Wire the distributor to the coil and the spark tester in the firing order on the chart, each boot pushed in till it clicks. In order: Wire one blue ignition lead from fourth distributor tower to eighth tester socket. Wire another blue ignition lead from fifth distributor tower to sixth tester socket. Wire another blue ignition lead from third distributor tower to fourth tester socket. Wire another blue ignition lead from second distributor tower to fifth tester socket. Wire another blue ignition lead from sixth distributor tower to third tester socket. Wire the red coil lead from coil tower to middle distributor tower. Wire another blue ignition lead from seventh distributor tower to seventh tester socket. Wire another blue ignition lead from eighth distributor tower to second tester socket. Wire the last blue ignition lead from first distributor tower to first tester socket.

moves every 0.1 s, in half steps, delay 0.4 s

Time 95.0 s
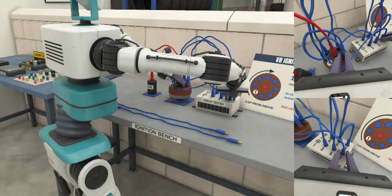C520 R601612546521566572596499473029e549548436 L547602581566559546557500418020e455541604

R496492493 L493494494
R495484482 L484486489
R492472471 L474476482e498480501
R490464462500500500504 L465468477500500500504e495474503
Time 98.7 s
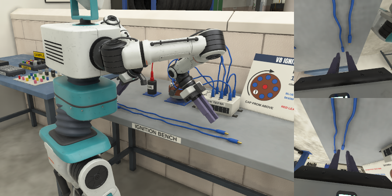C520 R571619497557571459558500581025e551535462 L457618579448577537442500419024e452530606

R511516491 L490518507
R505508495 L495508505
hold
hold
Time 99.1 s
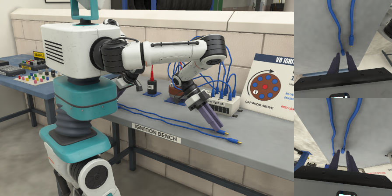C520 R576628493557571458559500581025e552539460 L451628583448576538441500419024e450535608

R500502500502500501475 L502500501500500500475
hold
R500502500500500500500
hold
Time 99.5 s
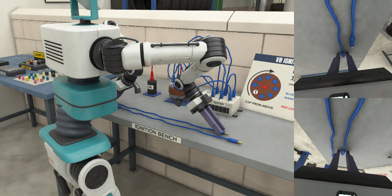C520 R577629492557571459558500581025e552539459 L450630584448576538441500419024e449536609

hold
hold
hold
hold
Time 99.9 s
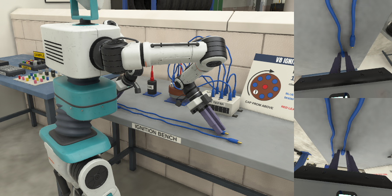C520 R577629492557571459558500581015e552539459 L450630584448576538441500419014e449536609

R497494503509498511500 L502494499494500492500
R493484504521498523500 L505484497487500482500
R484468504531498530500 L507470496482500476500
R474458505538496536500 L512460495479500473500e426452539
R465460505540496543500 L518456497476500468500
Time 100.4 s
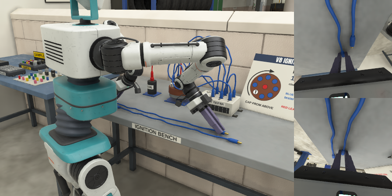C520 R577629492555574461558500581015e552538456 L450629584450578537441500419014e448535610

R460464503541500545500 L522456496473500463500
R455466504541502547500 L525460499472498461500
R453466503540504549500 L529462500472498459500
R451466505538508548500 L534464499475496457500
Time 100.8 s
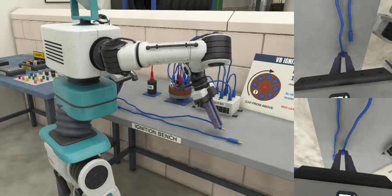C520 R572622493533593484557494582015e547534432 L453621583468592524441500419014e431525619

R449468504536512550500 L538466498479492457500
R448468508533516551500 L539466501481488457500
R447466510531520553500 L543466502479486457500
R445464511527524551500 L545466503479484457500
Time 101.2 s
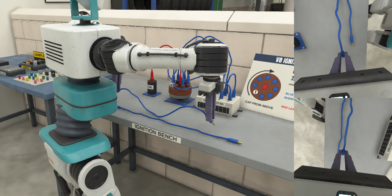C520 R561614493498599513563491577015e538538414 L459613582499600503442502418014e404525626

R445462518522530548500 L549466504481480459500
R449460527511540534500 L553468503484476462500
R455458539498546520500 L557470504485472466500e473508494
R472462554491550508500 L561470505487468473500
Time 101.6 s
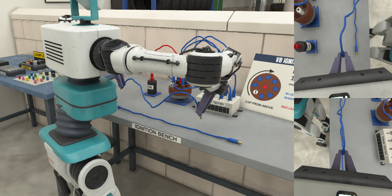C520 R550606495466586538576500566015e533541406 L468605583531594490453507412014e382531626

R488468565489554501500 L565470506491464481500
R506470573488554497500 L567478507496462493500
R519470578488552497500e539468546 L569480507500460500500
R530474584491550495500e550456566 L571482506501460502500
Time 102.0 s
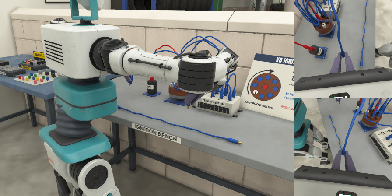C520 R541598504468579552592513537015e529542402 L481598584556582490474506404014e377534625

R540476586493550494500e549454575 L572484502499460502500
R546480588493548494500e548450587 L571486498496460499500
R553480590496546493500e543448604 L572490496495460496500
R561484592496542493500e536452608 L573492494493460496500
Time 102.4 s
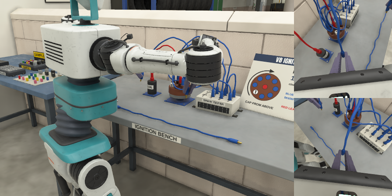C520 R544591521492585553599511497015e536536411 L496594585558581506503505400014e398528627

R565488593498540491500e526460612 L573496492491462495500
R569494595501536490500e518470611 L576498489490464491500
R572496596505532489500e511482607 L578500489493466488500
R568504588509524490500e506496587 L577502491502476486500
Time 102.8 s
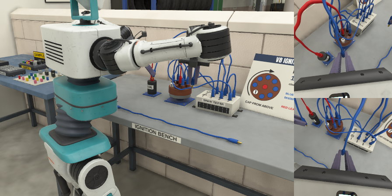C520 R555587541513587548593506464015e546525433 L512591584555581520533501406014e422523622

R561516576514514487500 L573506492511488484500
R551538560518506487500 L555508497517496484500
R540558549521502485500 L536506504519500485500
R531562538518500487500 L521504508518500487500
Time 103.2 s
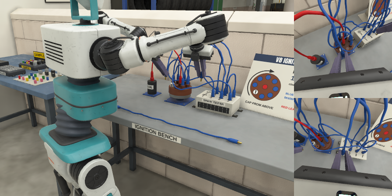C520 R570586561530584545583501444015e549520456 L529592582554578531555494417014e440525614

R525554530516500488500 L511504505513500489500
R519540520
R513526514
R507512506
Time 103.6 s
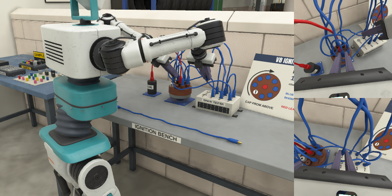C520 R579596573539574555581500442015e550528463 L538593583561567541557499418014e448527608

hold
R502502501
hold
hold
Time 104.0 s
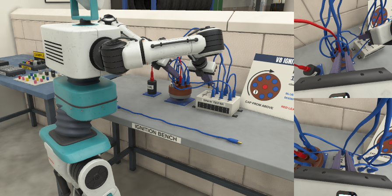C520 R581602576541571557581500441015e551533466 L538593583563565543556500417014e448528608

hold
hold
hold
hold
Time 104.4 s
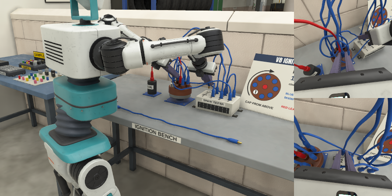C520 R581602576541571557581500441015e551533466 L539593583563565543556500417014e448528608

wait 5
R504516501502500499500e500502500 L502516501
R503530503503500497500 L502532501
R501532502 L502534501
R501528502 L502528501499500502500e505506497
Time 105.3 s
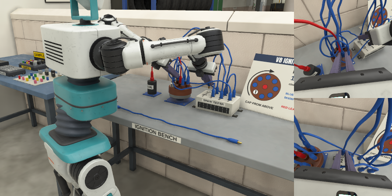C520 R581602576541571557581500441015e551533466 L539593583563565543556500417014e448528608

R501530502 L500528500
R502538501 L500532500
R502546501 L502544501
R502550501 L502546501
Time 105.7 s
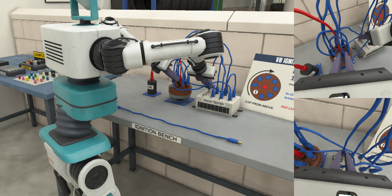C520 R582608577543569558581500441015e551536467 L539600583563565543557500417014e450531608

R504550501 L502540501
L502538501
hold
hold
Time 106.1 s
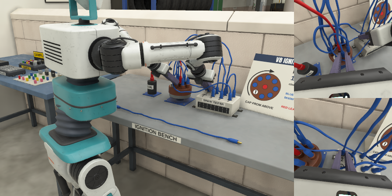C520 R581611577544567560581499441015e551539467 L539603583565562545557500418014e451534607

hold
hold
hold
hold
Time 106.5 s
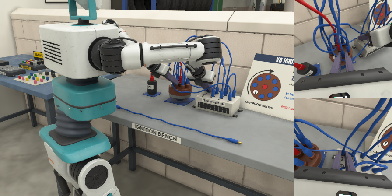C520 R582611577544567560581499441015e551540467 L539603583565562545557500418014e451535607

hold
hold
R502522501497500503500 L502520501497502503500
R500504500500500500515 L500504500499500502515
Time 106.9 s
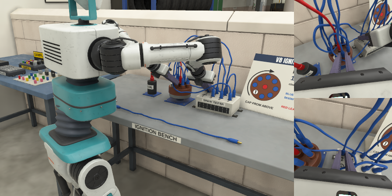C520 R582611577544567560581499441015e551540467 L539603583565562545557500418014e451535607

R499502502500500500506 L500500500499500502506
R499500502
hold
L501502504
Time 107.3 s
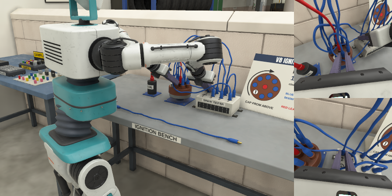C520 R582611577545566560581499441015e551540466 L539603583565561545557500418014e451534607

R507506496
hold
hold
hold
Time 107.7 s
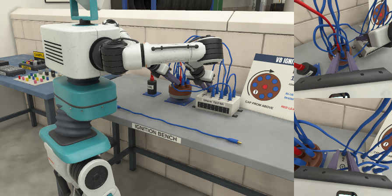C520 R581610577544566560581499442029e551540466 L539602583565562545557500418020e451534607

hold
R501504498 L498500499
R496498493 L493496496e501490498
R492488485 L484486489
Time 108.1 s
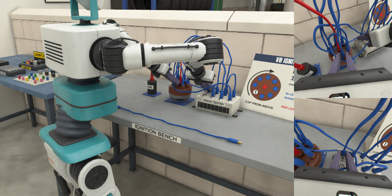C520 R581610577544566560581499441020e551540466 L539602583565562545557500418020e451534607

R485472473 L474474480
R477456464500500500504e500472465 L467468476500500500504
R474442461e498464458 L467472476499502502500
R476438454e495464445 L469476479500504506500
R473446428e491472423 L464480473499508512500
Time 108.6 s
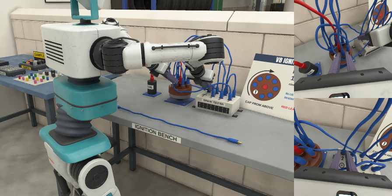C520 R579607574544567560581499441021e552538462 L535599580565562544557500418020e450531607

R468460401e484484396 L454484464499512516500
R469486383 L446494457500516523500
R474512374498498499500 L440506456498520529500e489478501
R478530375497490497500 L441514458499524533500e489480503
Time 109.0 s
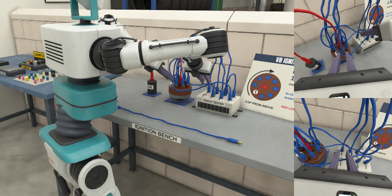C520 R574595562544566560581499441024e551531449 L528594575563565542554502416024e448527608

R479540377494482492500 L442520463498524535500e494486498
R484544383491478487500 L445526466500524535500
R486546390488474484500 L446526470500524535500
R490546397482470482500 L447526474502524538500
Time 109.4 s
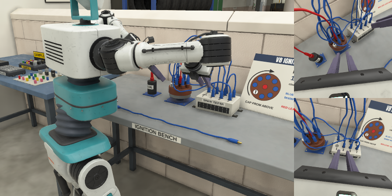C520 R568595536543566561583498444024e543535421 L515594566555577532539511408024e446522609

R494542405477470479500 L448526477501524540500
R498538412471470477500 L451526482501524540500
R500536419465470476500 L450526486504524538500
R506530429459470476500e470504483 L451524488503524540500
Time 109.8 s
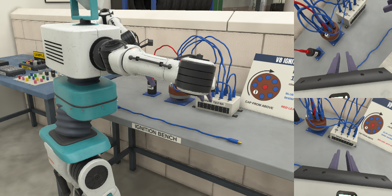C520 R564606509538567563592481465024e522546396 L502600558534591524514520403024e446521608

R509522438453472474500e492504498 L451522490503524540500
R512516449449476475500 L454518495505524541500
R514514458446478478500 L452516499505524541500
R516512465443478480500 L453516503504522543500
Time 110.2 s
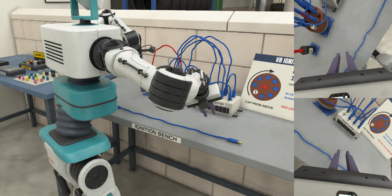C520 R564612494538575555591461490024e510548389 L492605555513597521493522403024e449523606

R517508471440480483500 L454516508504522543500
R519504478440482485500 L456514508506522543500
R520502483439482487500 L457514511507522541500e526518474
R520502487439482489500 L458514515505520539500e522510475
